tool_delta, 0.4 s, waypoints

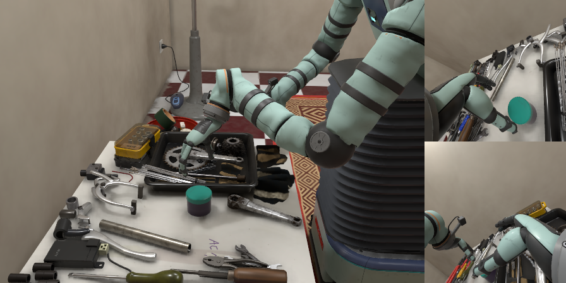R 55 430 986, -25 0 -97, -97 0 25, 81, tips 13 -10 103, 18 89 104, 4 89 106. L -37 475 792, 0 100 0, 70 0 72, 81, tips 13 8 104, 18 -86 105, 4 -87 105. Camera 969, 0 46 89, 100 0 0

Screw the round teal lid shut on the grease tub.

done
